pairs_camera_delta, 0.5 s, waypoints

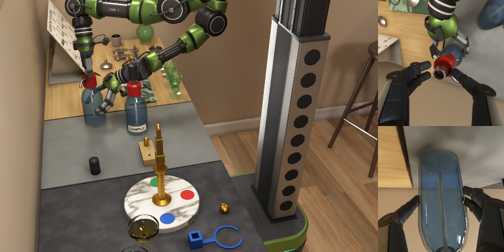R -374 -80 1664, -64 76 -8, 61 45 -65, 76, tips 0 -46 145, 12 47 146, -12 46 146. L -372 -213 1567, -9 62 78, 30 76 -57, 38, tips 0 28 145, 12 -27 146, -12 -27 146. Base. Camera 951, 0 -82 -57

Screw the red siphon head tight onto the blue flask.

R: position x=+0 y=-1 z=-1 rotation rx=+0.0 ry=+0.0 rz=+0.1 grip=-15 thumb thumb_x=+0 thumb_y=+30 thumb_z=-4 index index_x=+0 index_y=-25 index_z=-4 middle middle_x=+0 middle_y=-24 middle_z=-4 | L: position x=+2 y=-1 z=+2 rotation rx=-0.3 ry=-59.7 rz=-41.3 grip=+1 thumb thumb_x=+0 thumb_y=+0 thumb_z=+0 index index_x=+0 index_y=+0 index_z=+0 middle middle_x=+0 middle_y=+0 middle_z=+0 | base forward=+0 left=+0 turn_left=+0.0
